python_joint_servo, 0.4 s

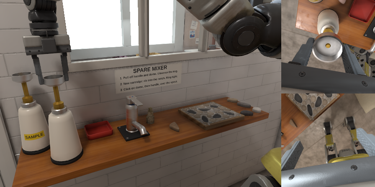R joints 117 3 -82 88 -63 99 -90, 335 67 378, 0 0 -100, 0 -100 0, 110. L joints 18 133 -71 77 -35 67 154, 127 692 268, 0 0 -100, 54 -84 0, 56. Torso joints 401. Base. Camera -394 412 406, 94 5 -34, 5 -100 -2
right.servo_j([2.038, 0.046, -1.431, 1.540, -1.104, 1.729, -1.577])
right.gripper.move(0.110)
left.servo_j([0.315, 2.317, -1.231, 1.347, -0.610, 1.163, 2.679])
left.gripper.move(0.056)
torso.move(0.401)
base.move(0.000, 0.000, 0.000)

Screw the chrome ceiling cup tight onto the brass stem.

right.servo_j([2.036, 0.046, -1.432, 1.542, -1.105, 1.728, -1.576])
left.servo_j([0.461, 2.281, -1.207, 1.348, -0.774, 1.229, 2.045])
left.gripper.move(0.046)
